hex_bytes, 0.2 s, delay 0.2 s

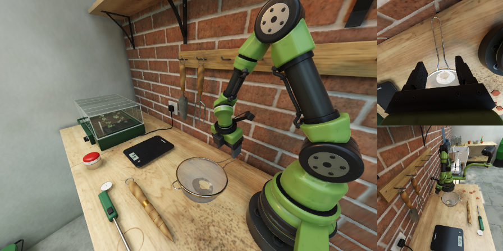R 149 295 380, 27 95 18, 56 0 -83, 62. Camera 1305, 0 47 88, 100 0 0

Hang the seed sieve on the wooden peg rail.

7FE802807800800800572
